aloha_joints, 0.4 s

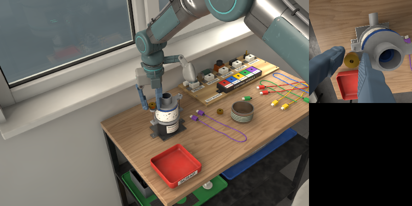R joints -2 57 73 0 50 -151, 708 23 148, 0 0 -100, -46 -89 0, 30. Torso joints 258. Camera 25 460 783, 67 -42 -61, -58 -81 -8
[-0.033, 0.996, 1.275, 0.006, 0.868, -2.638, 0.34, 0.258]

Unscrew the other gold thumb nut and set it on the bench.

[-0.051, 0.983, 1.303, 0.000, 0.857, -1.658, 0.34, 0.258]
